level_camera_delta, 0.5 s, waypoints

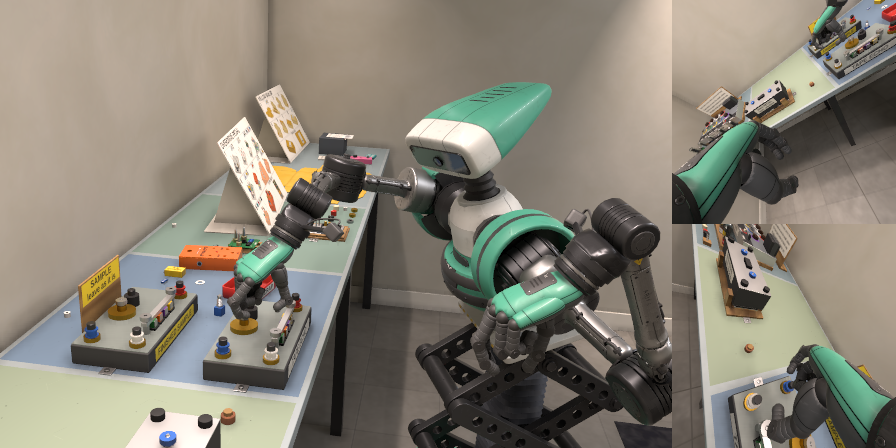R -105 534 1040, 0 100 1, -81 1 -59, 31, tips 16 15 108, 16 77 108, 6 44 74, -10 40 66, -21 39 59. L 247 437 753, -1 100 0, 100 1 1, 32, tips 15 -23 124, 24 -70 126, 6 -70 125, -10 -41 66, -21 -39 60. Base. Camera 663, 2 33 95, 100 -5 0

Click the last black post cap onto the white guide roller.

R497447597500500500499t500501500i500500500m500500499r500500500l500500500 L500500500500500500499t500500500i499499500m500500500r500500500l501500499 B500500500
